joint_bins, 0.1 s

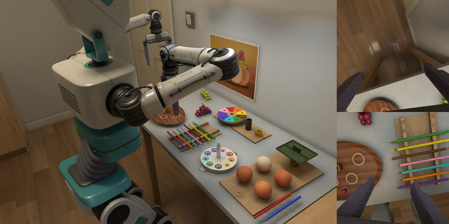R joints 107 26 -95 117 -75 85 118, 347 -61 128, 0 0 -100, -49 -87 0, 74. L joints 109 35 -103 53 -77 99 -95, 589 340 195, 0 0 -100, 93 -36 0, 128. Torso joints 299. Base. Camera -291 -864 702, 52 69 -50, 76 -64 -9

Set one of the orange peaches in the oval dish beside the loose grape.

129 145 126 137 127 130 130 148 128 128 128 128 128 128 128 255 128 128 128 128
